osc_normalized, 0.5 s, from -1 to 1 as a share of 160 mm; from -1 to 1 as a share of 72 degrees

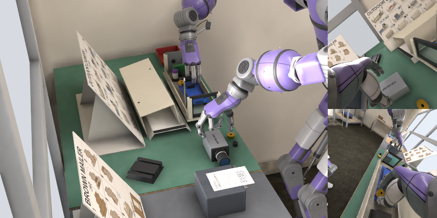R 454 -155 37, -1 -1 -100, 17 99 -1, 17, tips 13 30 124, 24 62 126, 6 62 125, -10 40 62. L 488 195 42, 0 0 -100, -100 1 0, 70, tips 15 -4 125, 24 -89 126, 7 -90 125, -10 -41 66. Base. Camera 900 1457 959, -17 -83 -53, -97 23 -6

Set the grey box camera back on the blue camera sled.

[-0.004, 0.004, -0.001, -0.007, 0.000, -0.563, 0.95, 0.000, 0.000, 0.000, -0.001, -0.008, -0.002, 0.000, 0.000, 0.000, 0.000, 0.006, -0.020, 0.000, 0.000, 0.000, 0.000, 0.000, 0.000, -0.47, 0.000, 0.000, 0.000, 0.000, 0.000, 0.000, 0.000, 0.000, 0.000, 0.000, 0.000, 0.000, 0.000, 0.000, 0.000]
